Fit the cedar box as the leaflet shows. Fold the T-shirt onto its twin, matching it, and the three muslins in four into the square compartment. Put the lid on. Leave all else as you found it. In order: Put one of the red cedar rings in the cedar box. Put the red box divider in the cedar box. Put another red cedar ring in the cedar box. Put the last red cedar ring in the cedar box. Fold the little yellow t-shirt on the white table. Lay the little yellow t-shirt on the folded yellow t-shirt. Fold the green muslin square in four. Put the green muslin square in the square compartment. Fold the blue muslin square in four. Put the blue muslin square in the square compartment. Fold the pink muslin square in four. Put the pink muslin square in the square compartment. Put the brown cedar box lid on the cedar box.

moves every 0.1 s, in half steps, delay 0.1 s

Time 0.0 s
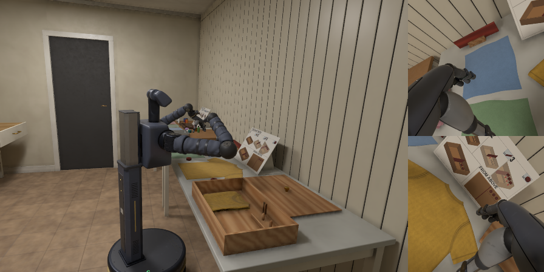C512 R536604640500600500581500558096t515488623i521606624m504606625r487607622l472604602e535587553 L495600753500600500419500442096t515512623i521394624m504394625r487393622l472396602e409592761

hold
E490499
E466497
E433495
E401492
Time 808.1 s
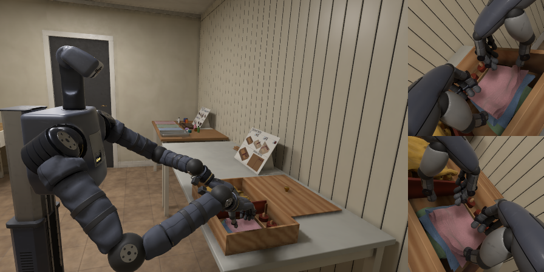C512 R539629459518596521562472574036t515521624i521572625m504572625r488573621l473574609e455611385 L531628482527596494406528519035t515479624i521429625m504429625r488428621l473425609e446597553

R503432497499508502500 L502434515501504502500e513460521
R502446499499506502500 L502446513499504502500e510468516
R502460499499504502500 L502462509499502502500
R500478500500502500500 L501478504
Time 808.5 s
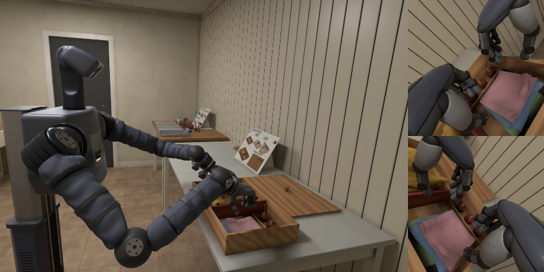C512 R539615458517597519566474570036t515521624i521572625m504572625r488573621l473574609e460606385 L531615485525597494406526522035t515479624i521429625m504429625r488428621l473425609e449588558

R500492500
hold
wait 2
B500500504
B501500512
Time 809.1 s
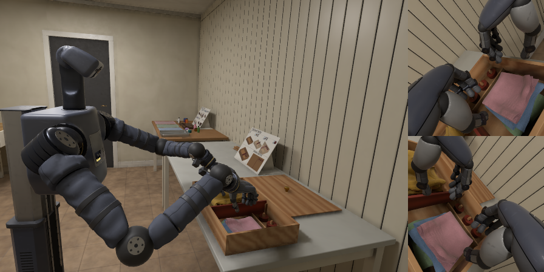C512 R539614458518597519566474570036t515521624i521572625m504572625r488573621l473574609e460606385 L531614485525597494406526522035t515479624i521429625m504429625r488428621l473425609e449587558

B503500522
L501500504 B504500532
R501500504 B504500541
R500500504 B505500549
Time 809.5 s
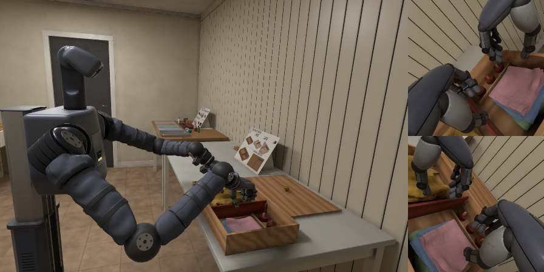C512 R540614468517597520562474574036t515521624i521572625m504572625r488573621l473574609e465606390 L530614495526597496405526516035t515479624i521429625m504429625r488428621l473425609e444587563

L497498501 B506500557
R499500502 B507500563
L499500502 B508500568
R499500502 B508501573
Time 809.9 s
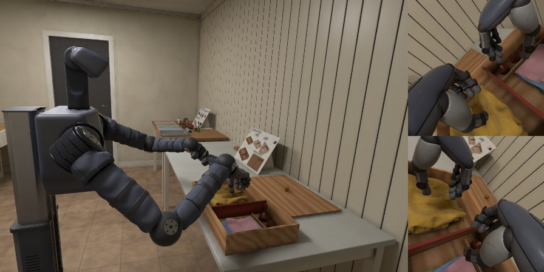C512 R538614501512597523546474585036t515521624i521572625m504572625r488573621l473574609e482606413 L523614525526597501403526497035t515479624i521429625m504429625r488428621l473425609e422587576

L499500502 B509501577
B509501578
B509501578
B508501578
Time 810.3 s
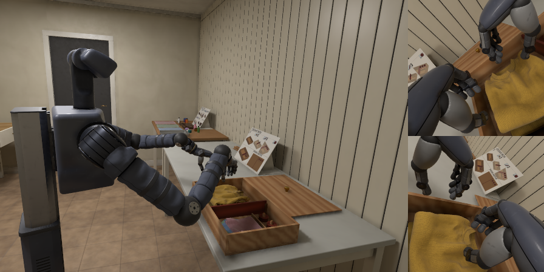C512 R529614535507597525527474593036t515521624i521572625m504572625r488573621l473574609e491606434 L510614555525597506406526477035t515479624i521429625m504429625r488428621l473425609e403587583

B508501577
B508501574
B508501569
B507501563
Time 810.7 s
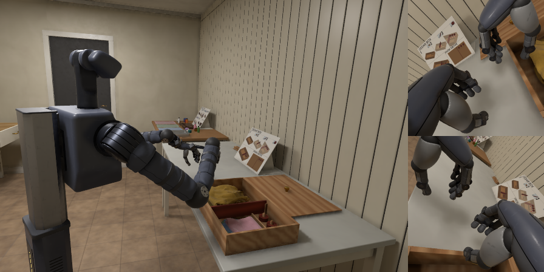C512 R510614570501597526505474596036t515521624i521572625m504572625r488573621l473574609e497606462 L486614585523597512414526456035t515479624i521429625m504429625r488428621l473425609e376587587

B506500557
B506500550
B505500543
L502500499 B504500534
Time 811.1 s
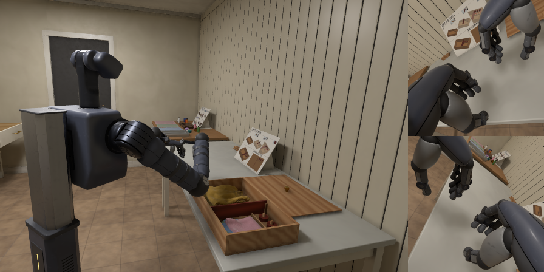C512 R491614592496597526487474596036t515521624i521572625m504572625r488573621l473574609e498606485 L465614603521597516423526441035t515479624i521429625m504429625r488428621l473425609e356587585

R501500497 B502500525
B501500515
R505498496 L503498497 B502500506
B508500500
